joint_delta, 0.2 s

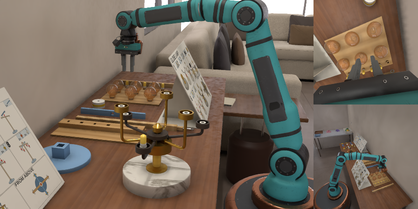R joints 1 16 84 0 80 82, 821 -13 135, -1 0 -100, 99 13 -1, 29. Base. Camera -48 1437 537, 42 -85 -32, -89 -45 2

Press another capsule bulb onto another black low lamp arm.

R539541462497493460500 B500500500
